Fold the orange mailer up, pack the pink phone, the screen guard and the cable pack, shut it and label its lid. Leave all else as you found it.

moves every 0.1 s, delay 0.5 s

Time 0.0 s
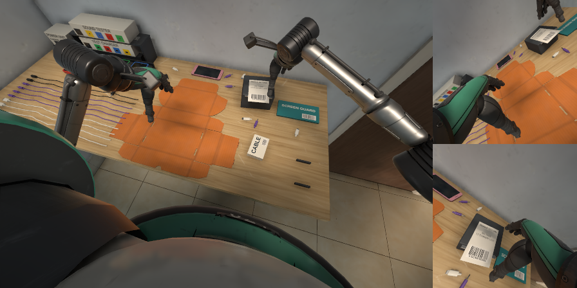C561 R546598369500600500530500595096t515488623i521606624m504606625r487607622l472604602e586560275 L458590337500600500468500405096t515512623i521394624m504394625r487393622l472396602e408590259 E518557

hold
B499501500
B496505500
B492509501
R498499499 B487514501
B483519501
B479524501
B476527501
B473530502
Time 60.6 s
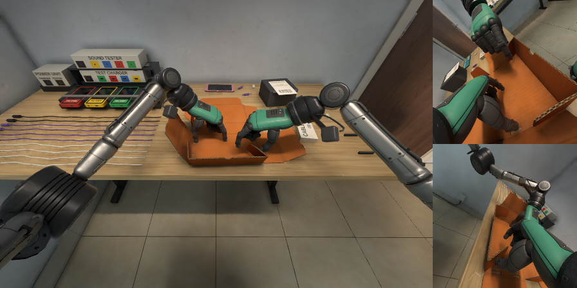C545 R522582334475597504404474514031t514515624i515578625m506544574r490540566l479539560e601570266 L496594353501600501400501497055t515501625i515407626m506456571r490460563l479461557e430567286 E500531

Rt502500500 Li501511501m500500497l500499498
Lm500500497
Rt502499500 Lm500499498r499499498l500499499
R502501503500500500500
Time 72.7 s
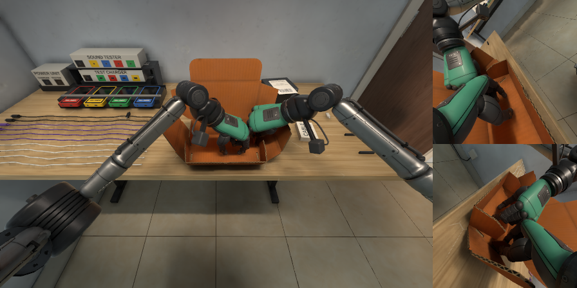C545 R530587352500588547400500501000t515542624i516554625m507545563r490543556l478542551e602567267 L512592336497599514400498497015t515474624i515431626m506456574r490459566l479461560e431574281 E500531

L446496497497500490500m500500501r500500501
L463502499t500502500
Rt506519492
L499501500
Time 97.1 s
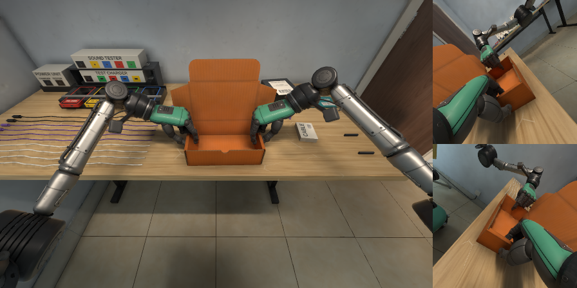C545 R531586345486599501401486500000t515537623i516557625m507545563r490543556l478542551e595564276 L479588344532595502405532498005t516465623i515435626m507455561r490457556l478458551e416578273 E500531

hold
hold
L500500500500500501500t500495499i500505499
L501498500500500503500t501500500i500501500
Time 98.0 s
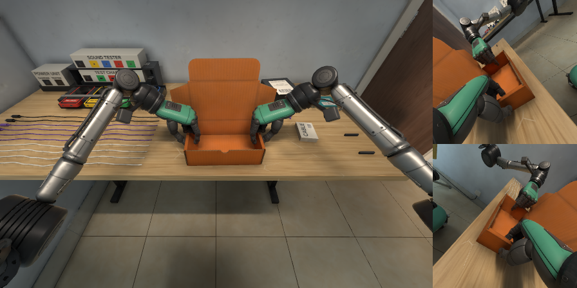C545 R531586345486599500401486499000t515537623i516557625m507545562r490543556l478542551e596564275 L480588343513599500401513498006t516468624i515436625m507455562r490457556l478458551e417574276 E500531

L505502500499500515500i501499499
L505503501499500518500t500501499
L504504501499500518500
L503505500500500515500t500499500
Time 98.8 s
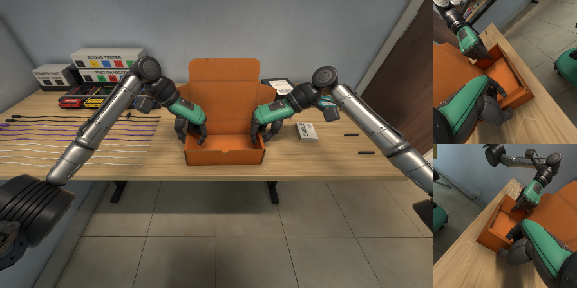C545 R531586345486599500401486499000t515537623i516557625m507545562r490543556l478542551e596564275 L482587343489599500401489498015t515474624i516431625m506455563r490457556l478458551e421568282 E500531

L500502500500500501500t501490498r500500497
Li500505499m500500497r500500497l500499498
Lt500491498i500504499m500500497r500499497l500500498
Lt501489498i501506499l500500498
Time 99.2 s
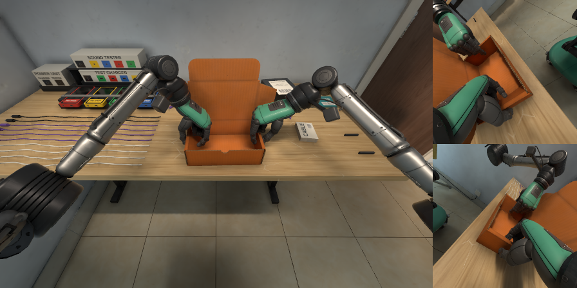C545 R531586345486599500401486499000t515537623i516557625m507545562r490543556l478542551e596564275 L482589343471596499404471498013t515473623i516433625m507457571r490460564l479461558e424565285 E500531

Lt502479493i502516495m500499499l500499498
Lt504468487i505527489m500499499r500499499
Lt504468487m500499499
Lt504467486i505528488m500499498r499499499l500500499
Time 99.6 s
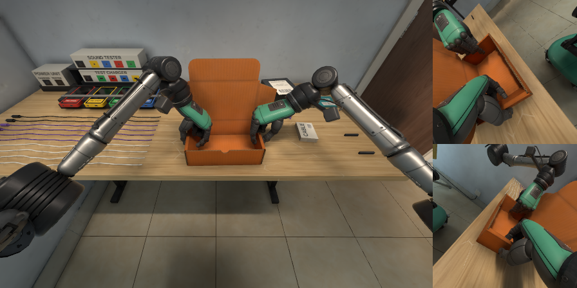C545 R531586345486599500401486499000t515537623i516557625m507545562r490543556l478542551e596564275 L482589343469595499405469498011t515472624i516435624m507456567r490459560l479460555e425564286 E500531

Li505525489r499499499
L501500500500500498500t503470487i503519492
Lt503469486r500499499
L502501500500501497500i501517493
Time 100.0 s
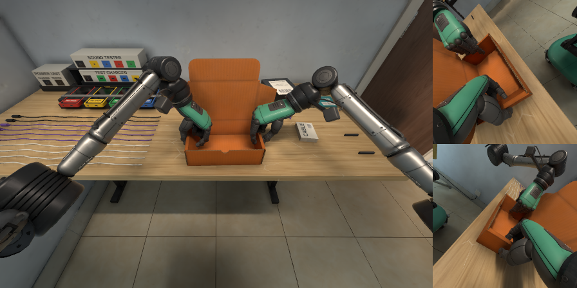C545 R531586345486599500401486499000t515537623i516557625m507545562r490543556l478542551e596564275 L482589343469595499405469498009t515471623i515437624m507456564r490458557l478458552e425564286 E500531

L501501499500501497500t502469485i493517491
L500501500500501497500t503468485
Ri501495498 L500501501500500495500
L499501501500500493500t508470485i501517491
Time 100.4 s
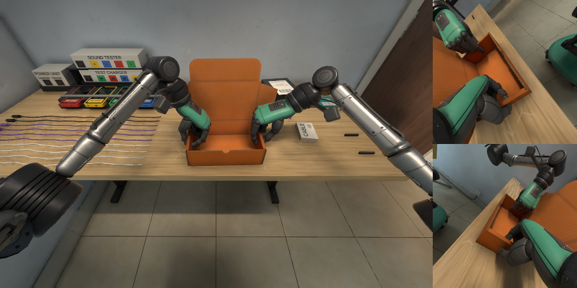C545 R531586345486599500401486500000t515536623i516556624m507545562r490543556l478542551e596564275 L481589343470595499405470498000t516465622i520447621m507455563r490457557l478459551e424565286 E500531

L498500500500500491500
L498500500500501491500
L499500500500501494500
hold
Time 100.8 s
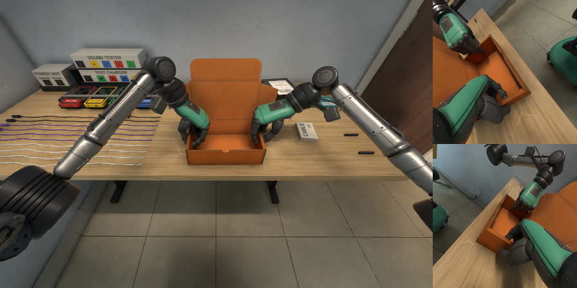C545 R531586345486599500401486500000t515536623i516556624m507545563r490543556l478542551e596564275 L481589343473596500404473498000t513465622i519446622m507455563r490457556l478459551e424565285 E500531

Lt508471486i501518491
hold
Lt507478491i501514493
Lt502492497i501505498m500500501
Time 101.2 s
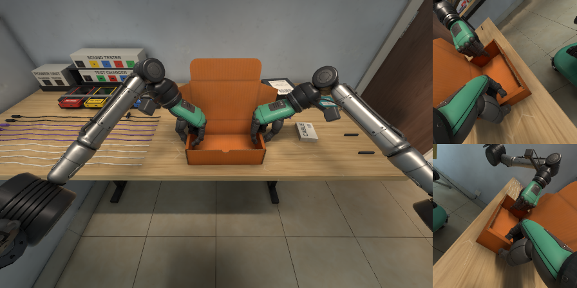C545 R531586345486599500401486500000t515536623i516556624m507545563r490543556l478542551e596564275 L480589343485599500401485498000t514464622i519445623m507454562r490457556l478459551e421568283 E500531

Lt500499500i501500500
L500500500t500499500
hold
Rt502511497 L499499500500500499500t501500501i497493502m500503511r500503510l501502508
L499497500500500497500t502494500i497498501m500503510r500503509
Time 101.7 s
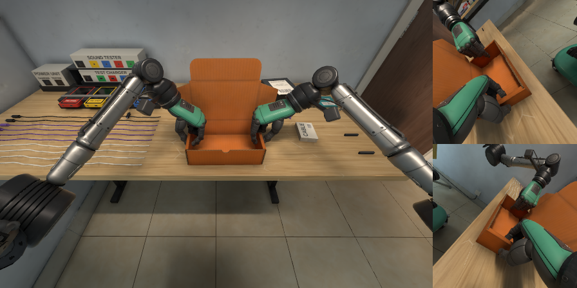C545 R531586345486599500401486500000t515536623i516556624m507545563r490543556l478542551e596564275 L480589343485599500401485499000t514464622i518445622m507454562r490457556l478459551e421568282 E500531

L498492500500500490500t502488497i499505498m500502506r500501505l501501504
Rt501510497 L496491500500500483500t501502501i499498501m499499506r500500502l500500502
L495491500500500477500t500504501m499500503r500500502
L495494500500500474500t500505501i498495502m499500504r500500502
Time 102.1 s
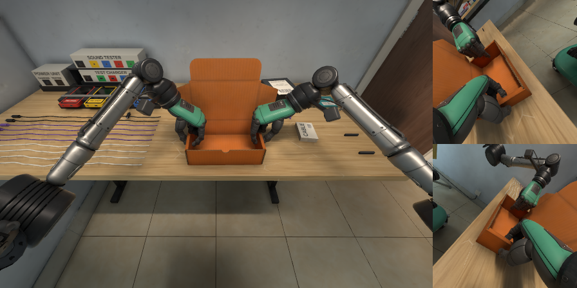C545 R531586345486599500401486500000t515536623i516556624m507545563r490543556l478542551e596563275 L481589343486599500401486499003t514466623i519444623m507454563r490457556l478459551e421568282 E500531

L495498500501500473500t500503500i499498501m500500502r500500501l500500501
L495501501501499475500t500501500m500500501
L496501501500499484500t500499500e497511488
L498501501500500493500
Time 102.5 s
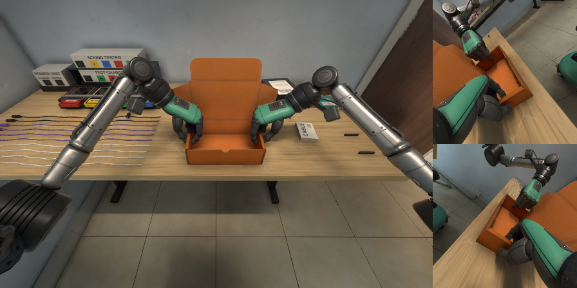C545 R531586345486599500401486500000t515536623i516556624m507545563r490543556l478542551e596563275 L480586343499600500400499498000t515465624i516442624m507457571r490459564l479460558e419570280 E500531

L500500500
hold
Lt500496500i500505500
Lt500498500i501507500
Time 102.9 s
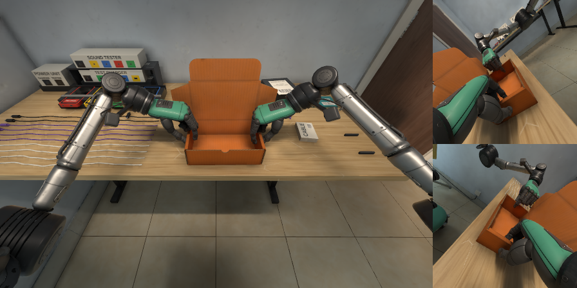C545 R531586345486599500401486500000t515536623i516556624m507545563r490543556l478542551e596563275 L480584343535594501406535498008t515470625i515437626m506457575r490460566l478461559e417578273 E500531

L500501500i501507499
Lt500499499i501507499
Lt501496499
Lt501492498i501505498m500500499r500500499
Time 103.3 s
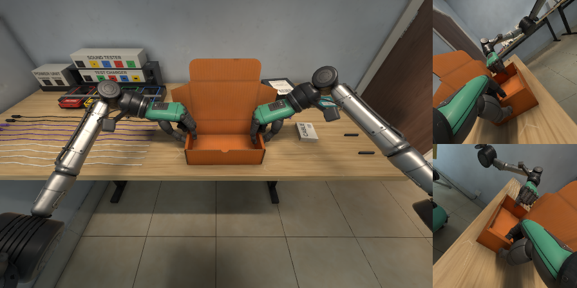C545 R531586345486599500401486500000t515536623i516556624m507545563r490543556l478542551e595564275 L480584343541591501409541498007t515469625i515437626m506457575r490460566l478461559e416579271 E500531

Lt501487497i501509497m500500497r500500497l501500497
Lt501485496i502511496
Li502511496m500500497r500500497
L501500500m500500497r500500497l501500498
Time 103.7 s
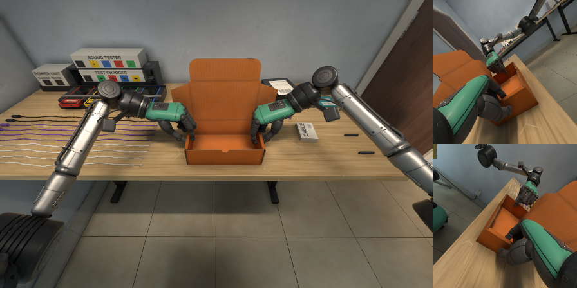C545 R531586345486599500401486500000t515536623i516556624m507545563r490543556l478542551e596564275 L480584343541591501409541498003t515468625i516444626m506457575r490460566l478461559e416579271 E500531

L501501500t502487496m500500497l501499498
Li502511496m500500497r500500497l500500498
Lm500500497l500500498
L501502500m500500497r500499497l500500498
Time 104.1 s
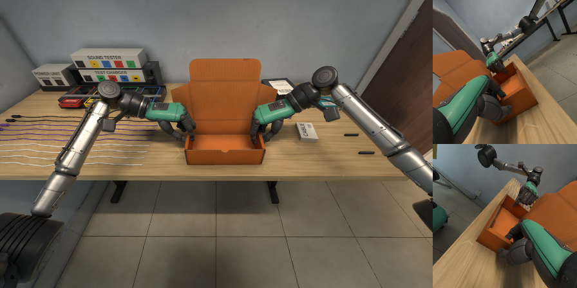C545 R531586345486599500401486500000t515536623i516556624m507545563r490543556l478542551e596564275 L480584343541591501409541498000t515466625i516445626m506457572r490460563l479461557e416579271 E500531

hold
Lm500500497r500499498l500499498
hold
Lm500500497r500499498
L501502500
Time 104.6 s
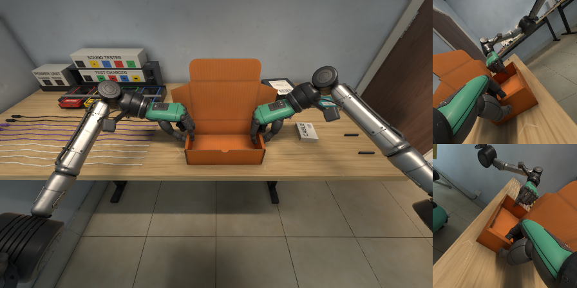C545 R531586345486599500401486500000t515536623i516556624m507545563r490543556l478542551e596564275 L480584343541591501409541498000t515466625i517445626m506456568r490460560l479460554e416579271 E500531

L501504500m500499498l500499499
L501507500r499499499
L500510500
L500513500
L501515500t501490497r500499500
L501517500
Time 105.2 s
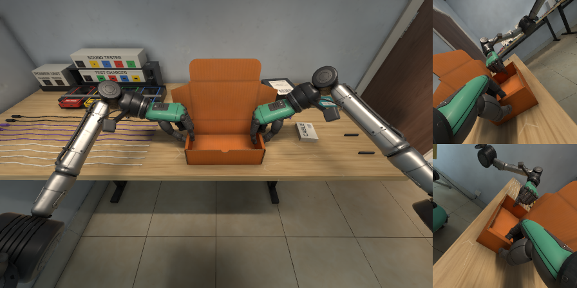C545 R531586345486599500401486500000t515536623i516556624m507545563r490543556l478542551e596564275 L480584343541591501409541498000t515466625i517445626m506456564r490458556l478459552e416579271 E500531

L501516500499500501500
L502514500499500504500
L502513500499500507500
L503513500499501509500
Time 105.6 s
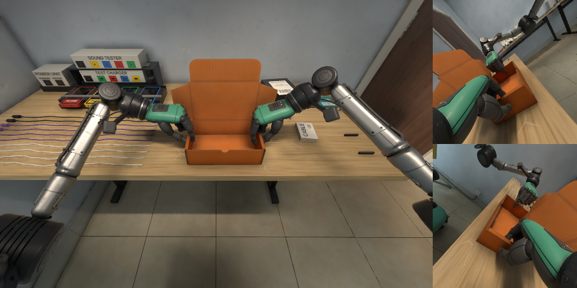C545 R531586345486599500401486500000t515536623i516556624m507545563r490543556l478542551e596564276 L479586343541591502409541499000t515464624i517443626m506455562r490457556l478458551e416579271 E500531

L503512500498501511500
L503510500498500511500
L504508500498500511500
L503504500498500511500
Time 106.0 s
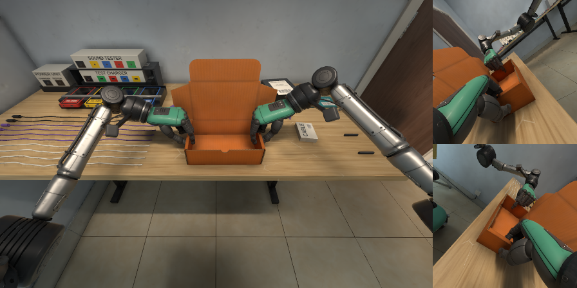C545 R531586345486599501401486500000t515536623i516557624m507545563r490543556l478542551e595564276 L479588344539592502408539498000t515464624i517443626m506455562r490457556l478458551e416580271 E500531

L503501500498500510500
L502500500499500506500
hold
hold
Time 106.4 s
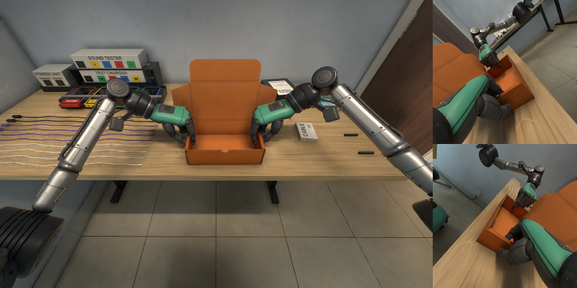C545 R531586345486599501401486500000t515536623i516557624m507545563r490543556l478542551e596564276 L479588344527596502404527498000t515463624i517444626m506455560r490457556l478458551e416577274 E500531

Rt501505498i500497499 Lt501494498i501505498
R499501501499500499500t499500500i500500501 L500500500500501501500t501500500i500501500
R499500501t500499500i500501500 Lt500501500i500499500
R499500501500499499500t500498500i500502500 L500499500500500501500t500502500i500498500
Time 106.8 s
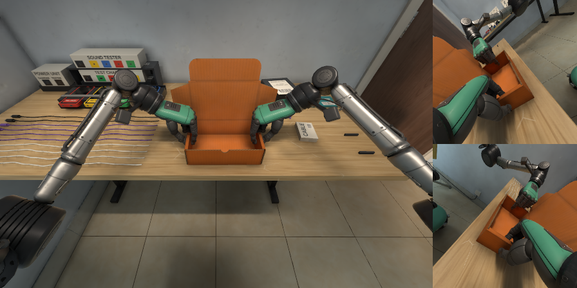C545 R531586345486599500401486499000t515536623i516556624m507545563r490543556l478542551e596564275 L480588343515599500401515498000t515464624i517445626m506455562r490457556l478458551e417574276 E500531

R499500501500499499500t500498500i500502499 L500499500500500501500t500502500i500498500
R499499500t500498500i500503500 L500498500500500502500t500502500i500497500
R500498500500500499500t500491500i499509500m500500503r500499504l501499503 Lt500508500i499491500m500501504r500502503l500501503
Ri499509501m500500505 L500498499500500501500t500510500i498488500r500503504
R500499500500500499500t500493501i499508501m500497506r500498507l501498506 Lt500507500m500501508r500502507l501502506
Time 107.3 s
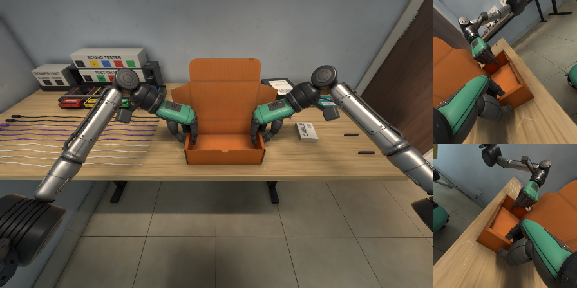C545 R531586345487599500401487499001t515535624i516557625m507545563r490543556l478542551e595563276 L480588343513599500401513499001t515466624i517444626m506455562r490457556l478458551e417574276 E500531

Rm499499506 L500500500m500500505r500500504l500500503
Rm499501504r500501503l500500503 Lr500500503l500500503
Rt500499500m499501505r500500502l500500502 Lm500500502r500500502l500500502
R500499500500500499500m500501506r500500502l500500502 L500498500500500501500m500500502r500500502
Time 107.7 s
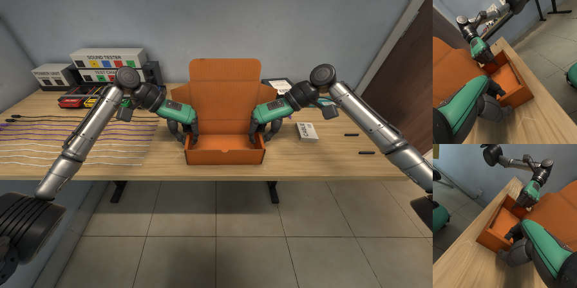C545 R531586345488599500401488499007t515531624i516561625m507545563r490543557l478541551e595563276 L480587343511599500401511498006t515469624i517440626m506456563r490457556l478459551e417573277 E500531

R499488501500500496500m500500506 L501486501500500504500m500500502r500500502
R498474501500501493500m500501505 L502473501500500506500m500500503r500500502l501500501
R502460500500504493500m500500502r500499501l501500501 L498460499500498507500
R509455496500507495500m500500499 L492455496499493505500m500500502
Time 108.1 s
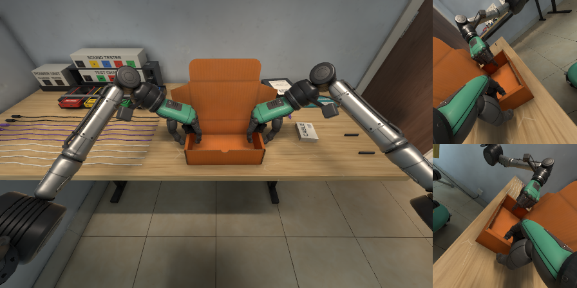C545 R531585345489599500401489498017t515524624i515569626m506543569r490541563l479539557e595562276 L480587343511599500401511498018t515476624i515430626m506457570r490459562l478460556e417573277 E500531

R520461491500514498500e520484491 L480461492500485502500l500501501
R529472488500521500500 L471473487500479500500
R534479486500525502500 L466480485500476498500
R533483487501524502500 L467482486500477498500
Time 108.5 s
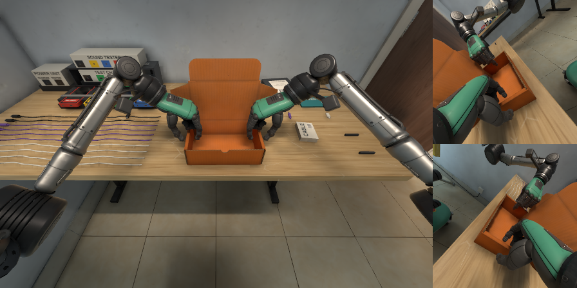C545 R531580345494600500400494499018t515524624i515570626m506544576r490541565l478539559e594560278 L480582343506600500400506499018t515476624i515429626m506457572r490459565l478460558e418569280 E500531

R521489492500515501500 L479489492500485499500
L492496497
hold
R500501501
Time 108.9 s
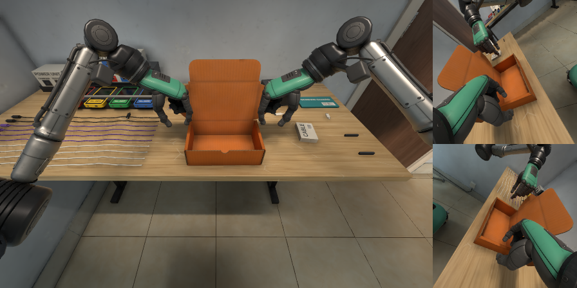C545 R538565342499600500402499518018t515524624i515570626m506544575r490540566l479539560e601554276 L472567340501600501402502480018t515476624i515429626m506457574r490459566l479461559e412565279 E500531

hold
hold
R500499499
L500500499
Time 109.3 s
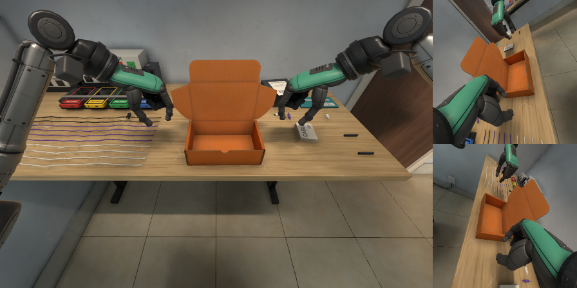C545 R547560339497600501408496540018t515524624i515569626m506544575r490540566l479539560e609552268 L463562337503600502409504458018t515476624i515429626m506457574r490459566l478461560e404566274 E500531

hold
hold
hold
R516500502500513500500t500495500i500505500
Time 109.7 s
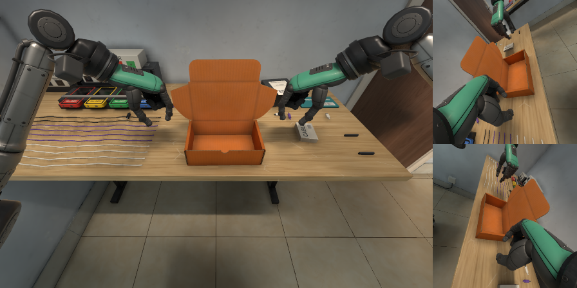C545 R547560339497600501408497540018t515524624i515569626m506544575r490540566l479539560e609552268 L463562337503600502409503458018t515476624i515429626m506457574r490459566l478461560e404566274 E500531

R531500505500525500500t500489500i500511500
R539500506501531500500t500484500i500516500
R537501507501531500500t500482500i499518500
R534501510500531500500t500483500i500516500
R531500514500530500500
R529500519500530500500
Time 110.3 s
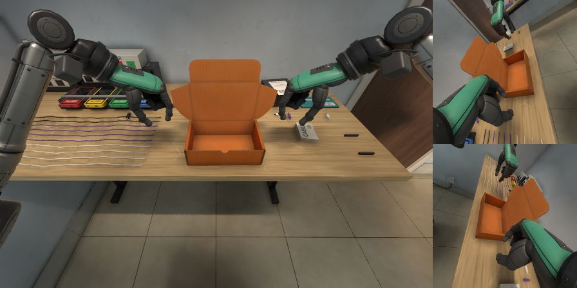C545 R550561339497600501411497545019t515523624i515570626m506544575r490540566l479539560e611552266 L464562337503600501409503459018t515476624i515429626m506457574r490459566l478461560e404566274 E500531

R526501523500531499500
R522500527500531499500
R519499530501531499500
R517500532500531499500e486499524
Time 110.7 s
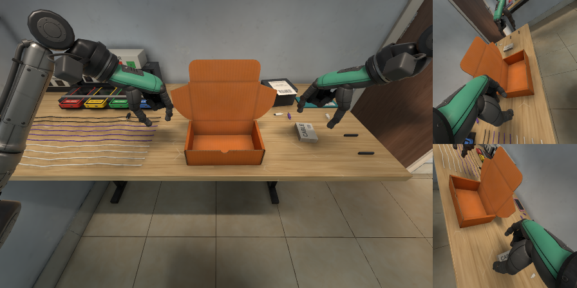C545 R565561343497600502439497579049t515503625i515591626m506544575r490540566l479539560e618549256 L463562337503600502409503459018t515476624i515429626m506457574r490459566l478461560e404566274 E500531

R516500533500531499500
R516500535500531499500
R515500535501531500500
R515500535501531499500
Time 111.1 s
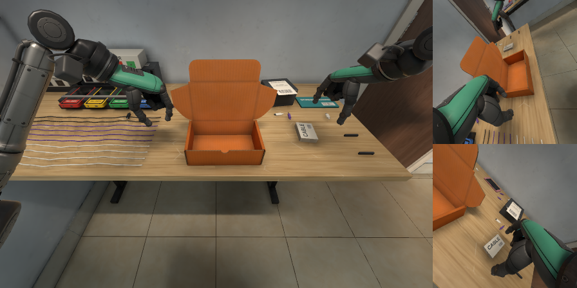C545 R575561350498600503474497597057t515497624i515595626m506544575r490540566l479539560e617548258 L463562337503600501409503459018t515476624i515429626m506457574r490459566l478461560e404566274 E500531

R515500535500530499500
R514500536500530499500
R513500534500529499500
R508499521500519499500
